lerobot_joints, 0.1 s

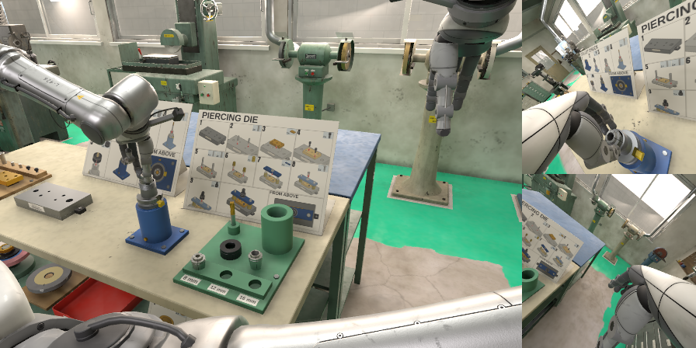R joints 80 92 -35 86 -88 96 -164, 545 -441 1250, 0 0 -100, 100 0 0, 104, tips 9 -10 133, 25 112 135, 7 113 135, -11 113 131. L joints 114 56 -95 128 90 -99 145, 564 158 1038, 0 0 -100, -57 -82 0, 25, tips 15 -27 134, 26 -67 135, 7 -67 135, -11 -46 60. Torso joints 624. Base. Camera -2 -413 1400, 81 38 -44, 41 -91 -3
{"right_j1.pos": 80.4, "right_j2.pos": 92.2, "right_j3.pos": -34.8, "right_j4.pos": 85.7, "right_j5.pos": -88.0, "right_j6.pos": 96.1, "right_j7.pos": -163.5, "right_grip.pos": 100, "right_thumb_x.pos": 8.8, "right_thumb_y.pos": -10.0, "right_thumb_z.pos": 133.1, "right_index_x.pos": 24.9, "right_index_y.pos": 112.3, "right_index_z.pos": 134.9, "right_middle_x.pos": 6.5, "right_middle_y.pos": 112.7, "right_middle_z.pos": 135.3, "right_ring_x.pos": -11.4, "right_ring_y.pos": 113.1, "right_ring_z.pos": 131.3, "left_j1.pos": 114.3, "left_j2.pos": 55.7, "left_j3.pos": -95.4, "left_j4.pos": 128.0, "left_j5.pos": 89.9, "left_j6.pos": -99.5, "left_j7.pos": 145.0, "left_grip.pos": 24, "left_thumb_x.pos": 14.6, "left_thumb_y.pos": -26.5, "left_thumb_z.pos": 133.7, "left_index_x.pos": 26.1, "left_index_y.pos": -67.3, "left_index_z.pos": 135.0, "left_middle_x.pos": 7.0, "left_middle_y.pos": -67.1, "left_middle_z.pos": 134.9, "left_ring_x.pos": -10.8, "left_ring_y.pos": -46.2, "left_ring_z.pos": 60.2, "t1.pos": 624.4, "forward.pos": 0.0, "left.pos": 0.0, "turn_left.pos": 0.0}

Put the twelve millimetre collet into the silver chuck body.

{"right_j1.pos": 80.4, "right_j2.pos": 92.3, "right_j3.pos": -34.8, "right_j4.pos": 85.7, "right_j5.pos": -88.0, "right_j6.pos": 96.1, "right_j7.pos": -163.5, "right_grip.pos": 100, "right_thumb_x.pos": 8.8, "right_thumb_y.pos": -9.9, "right_thumb_z.pos": 133.1, "right_index_x.pos": 24.9, "right_index_y.pos": 112.2, "right_index_z.pos": 134.9, "right_middle_x.pos": 6.5, "right_middle_y.pos": 112.7, "right_middle_z.pos": 135.4, "right_ring_x.pos": -11.4, "right_ring_y.pos": 113.0, "right_ring_z.pos": 131.4, "left_j1.pos": 113.8, "left_j2.pos": 55.6, "left_j3.pos": -95.6, "left_j4.pos": 128.4, "left_j5.pos": 89.3, "left_j6.pos": -99.2, "left_j7.pos": 145.6, "left_grip.pos": 25, "left_thumb_x.pos": 14.8, "left_thumb_y.pos": -26.4, "left_thumb_z.pos": 133.8, "left_index_x.pos": 25.7, "left_index_y.pos": -68.2, "left_index_z.pos": 135.1, "left_middle_x.pos": 6.8, "left_middle_y.pos": -67.9, "left_middle_z.pos": 135.0, "left_ring_x.pos": -10.7, "left_ring_y.pos": -45.4, "left_ring_z.pos": 60.7, "t1.pos": 624.5, "forward.pos": 0.1, "left.pos": 0.0, "turn_left.pos": 0.0}
